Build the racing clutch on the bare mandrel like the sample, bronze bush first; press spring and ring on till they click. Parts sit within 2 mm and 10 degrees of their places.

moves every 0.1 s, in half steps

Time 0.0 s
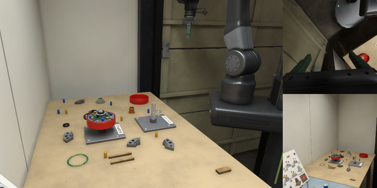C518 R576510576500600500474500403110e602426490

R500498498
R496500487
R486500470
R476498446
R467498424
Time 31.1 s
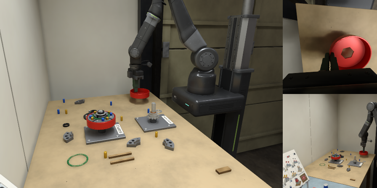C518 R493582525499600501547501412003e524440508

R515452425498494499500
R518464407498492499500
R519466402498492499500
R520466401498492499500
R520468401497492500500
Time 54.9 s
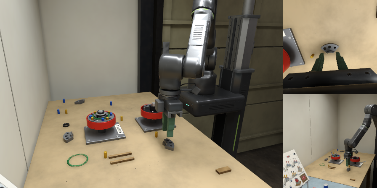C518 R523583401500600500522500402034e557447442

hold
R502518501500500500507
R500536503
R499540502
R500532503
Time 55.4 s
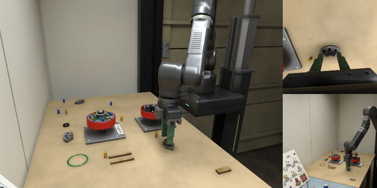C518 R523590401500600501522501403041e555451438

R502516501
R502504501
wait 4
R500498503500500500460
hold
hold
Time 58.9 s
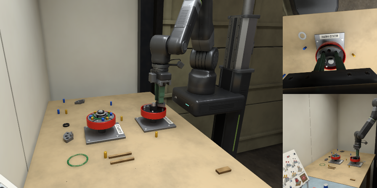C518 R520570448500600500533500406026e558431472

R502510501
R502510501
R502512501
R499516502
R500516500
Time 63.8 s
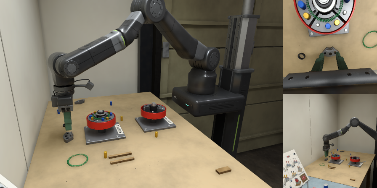C518 R434585414500600500530500405034e506479449

R503540503
R502532501
R502518501
hold
hold
hold
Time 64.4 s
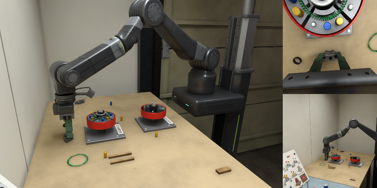C518 R434591414500600500530500405041e505482447

hold
R500498503500500500460
hold
hold
hold
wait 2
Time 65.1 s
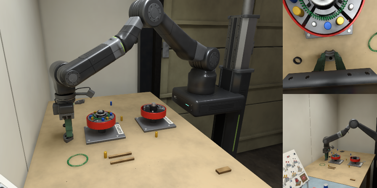C518 R434591414500600500530500405026e505482447

R502486501
R502466501
R503444503
R505426504
R513412506
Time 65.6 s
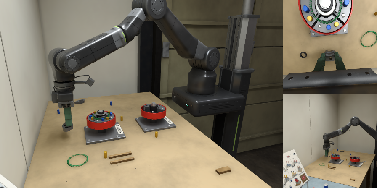C518 R434578414500600499530500405026e507476449

R528406511
R550420519
R576446532
R593472539501498498500
R599488541
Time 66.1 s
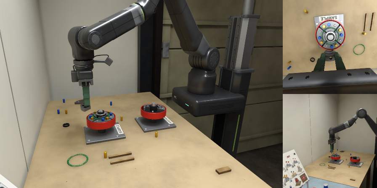C518 R450563421500600500531500405026e521456457

R599496541
R599498541
R601498543
R602498541500498500500
R601498540
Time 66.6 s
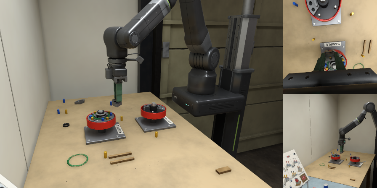C518 R478563432500600500532500405026e538441465

R599498541
R599498541
R596498539
R580500533
R558504524
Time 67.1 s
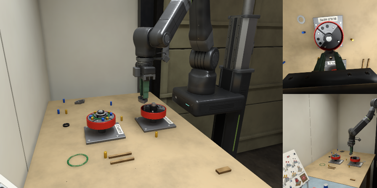C518 R505563442499600500532500405026e553432473

R535506515501498498500
hold
hold
hold
hold
hold
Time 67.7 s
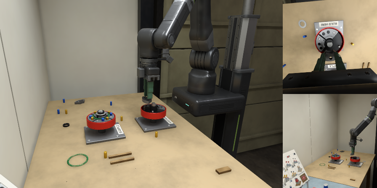C518 R508564443500600500533500406026e555431473

R502514501
R500530500
R501532498
R501524498499498502500
R500514500
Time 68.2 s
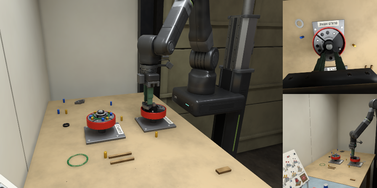C518 R508571443500600500533500406026e551434469

R500510503
R500510503
R502512501
R502514501
R502514501
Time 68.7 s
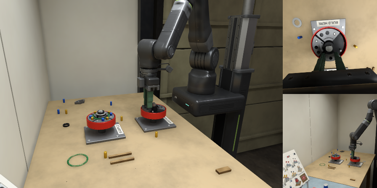C518 R508574443500600500534500406026e549436466

R500508503
hold
hold
R502498501
R502498501500500500510
R502498501500500500508
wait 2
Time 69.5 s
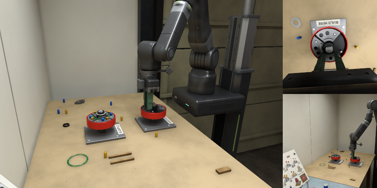C518 R508575443500600500534500406026e548436465

hold
hold
R502496501
R502480501
R497462503500502500500
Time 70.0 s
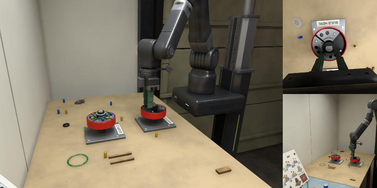C518 R508572443500600500533500406034e549436467

R480454517500506500500
R460460531500512500500
R438482547500520500500
R425506556500526500500
R418516561500526500500
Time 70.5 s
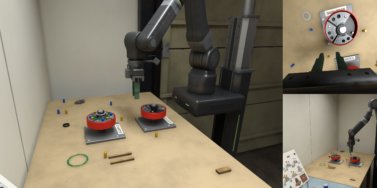C518 R493568454500600500517500401034e545434474

R418516561500526500500
R418516561500528500500
R418516561502528501500
R418514561502526501500
R418514561502526501500
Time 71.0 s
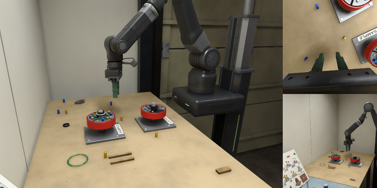C518 R469572471501600500491500400034e529441479

R418516561500526503500
R419516559500526503500
R419514559500528500500
R419514559500528500500
R419516559502526501500
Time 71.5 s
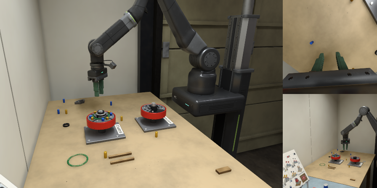C518 R446577487501600500466500406034e512450487

R419514559502526501500
R419514559502526501500
R421514561500526503500
R423514558499526502500
R428512552500524500500
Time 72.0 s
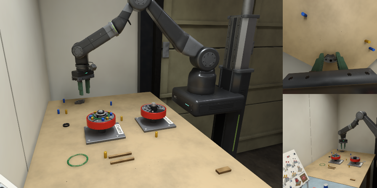C518 R424581504500600499443500418034e498464495

R445510539502518501500
R464506527502512501500
R483502514
R497500503
hold
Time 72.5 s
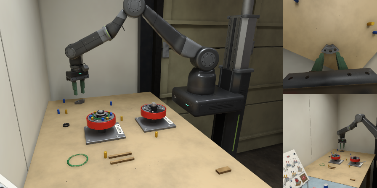C518 R416582509501600500437500422034e492471498

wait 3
R503498497
hold
hold
R501498498
hold
hold
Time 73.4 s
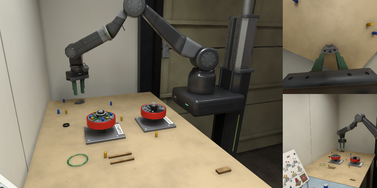C518 R416582508500600500437500422034e492471498

R508516497499502502507
R512534492
R508540494500502500500
R504534498
R503518500
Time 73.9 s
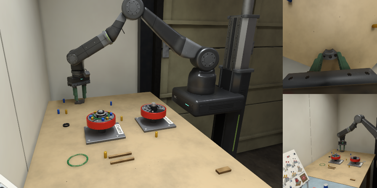C518 R418590507500600500436500423041e490474497

R503504500
R503498500
hold
R503498500500500500460
hold
hold
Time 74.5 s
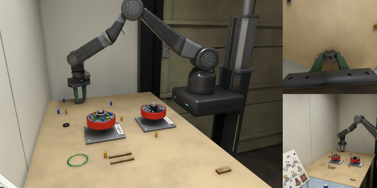C518 R418591507500600500436500423028e490475497

hold
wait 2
R501494498
R501478498
R504458498500498500500
R515444492500490500500
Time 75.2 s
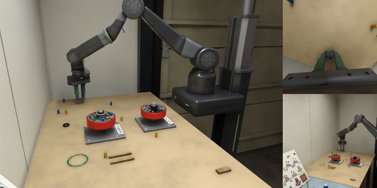C518 R418588507500600500436500423026e492472497

R530440481500480500500
R554452462502462501500
R574470448500444500500
R582478442500438500500
R584480443500438500500
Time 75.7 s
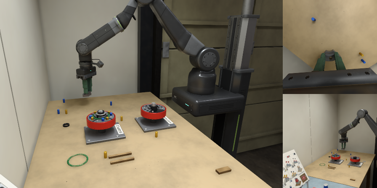C518 R431577498500600500467500406026e504457492

R585480442500436500500
R585480442500436500500
R584482443501438498500
R584482443501438498500
R582480442498438499500
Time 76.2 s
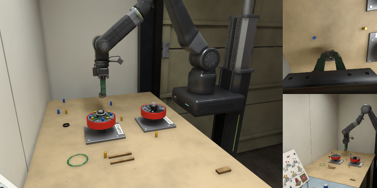C518 R454572482500600501527501404026e520445484

R584480443498438499500
R584482443500438500500
R584482443500438500500
R584480443500436500500
R584480443498436499500
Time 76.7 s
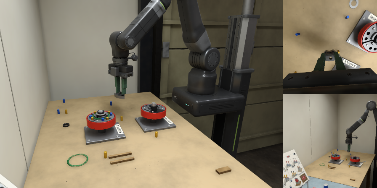C518 R480566464499600500581501442026e537436479

R584482443498438499500
R584484443500438500500
R584486443500438500500
R584490443500438497500
R581496446500438497500
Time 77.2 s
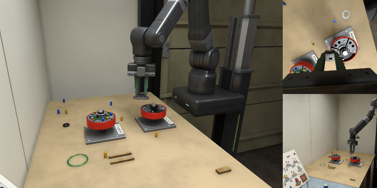C518 R501563450499600500600501493026e553431476

R574500448500444500500
R557504462498458499500
R538506475498472499500
R518506489498486499500
hold
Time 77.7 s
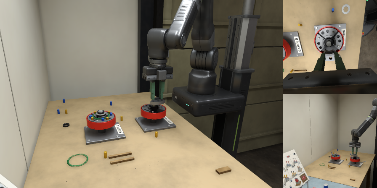C518 R516564439500600500594500533026e559431472

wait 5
R500498503
hold
hold
hold
R500516503
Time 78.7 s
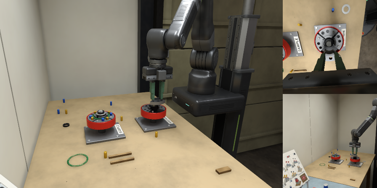C518 R516564439500600500594500534026e559431472

R500530503
R499530502
R499524502
R500516503
R502510501
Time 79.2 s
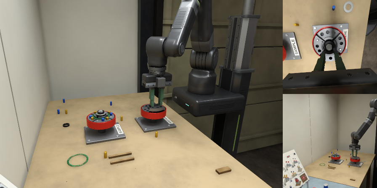C518 R516571439500600500594500534026e555434467

R502510501
R502512501
R500514503
R500514503
R502508501
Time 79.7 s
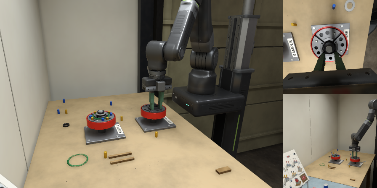C518 R516575439500600500594500534026e553436464

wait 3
R499500502500500500510
R499500502500500500508
hold
R502500501
hold
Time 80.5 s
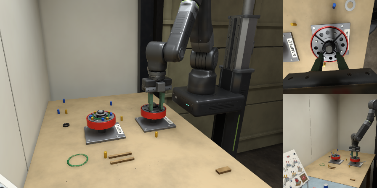C518 R516576439500600500594500534036e553436463

hold
R500488503
R500470503
R498456514499508502500
R495452536500520500500
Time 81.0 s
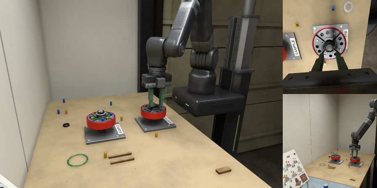C518 R516570440500600500595500531034e556433468

R492464562500536500500
R485488585500550500500
R483510599500558500500
R483522599500560500500
R486538586502552501500
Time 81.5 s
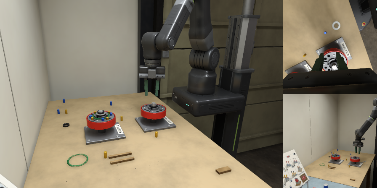C518 R512568462500600499599500485034e555429480

R489558567502540501500
R492564546502528501500
R495552527501516498500
R498530514500508500500
R499512507
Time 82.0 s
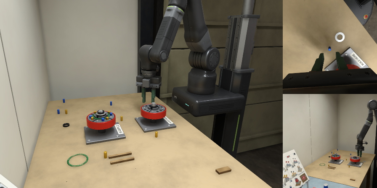C518 R510582474500600500592500462034e540436476

hold
hold
R503518503500500500492
R503536503
R502540501
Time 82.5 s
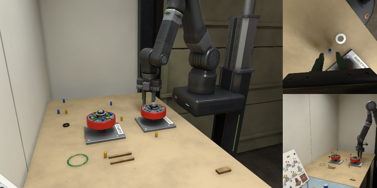C518 R510586474500600500592500462034e536439473

R502534501
R502520501
hold
hold
hold
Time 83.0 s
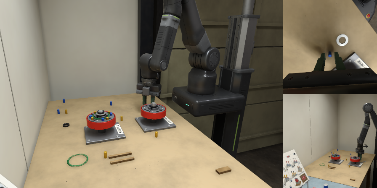C518 R510591474500600500592500462026e531443470

hold
R502500501500500500474
hold
hold
R500498500
hold
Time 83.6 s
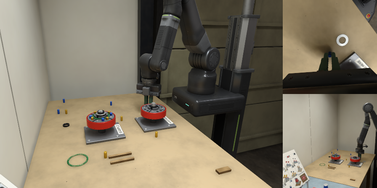C518 R510591474500600500592500462009e531443470

hold
R502490501
R502472501
R501452498
R500436494500504500500
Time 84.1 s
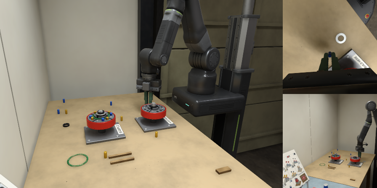C518 R510584474500600500592500461009e537438473

R499426483500510500500
R496422468500516500500
R492428451500522500500
R491442437501528498500
R489460430501532498500
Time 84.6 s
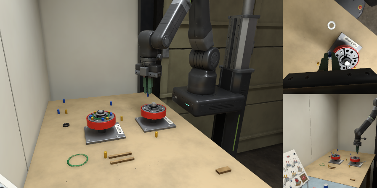C518 R508566463500600500584500446009e554429481

R488478429498534499500
R487490430497532500500
R487498433499530502500
R492502445500526500500
R494506461498518499500
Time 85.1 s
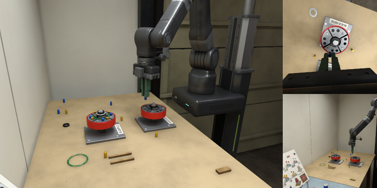C518 R505563444500600501563501423009e554432474

R497506479498510499500
R499502492
hold
R500500503499500502500
R500500503
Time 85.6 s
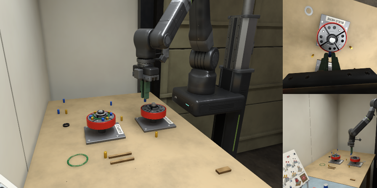C518 R504564441500600500561500421009e553433472

hold
R502506501
R502522501
R502532501
R500532503
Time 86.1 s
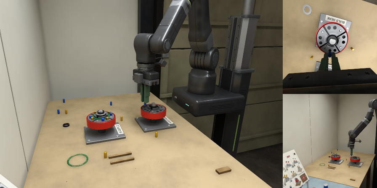C518 R504569441500600500561500421009e550434469

R500524503
R502514501
R502510501
R502510501
R502510501
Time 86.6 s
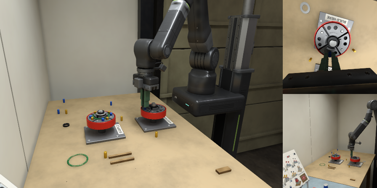C518 R504573442500600500561500421009e547436466

R502512501
R500512503
hold
hold
hold
R502498501500500500510
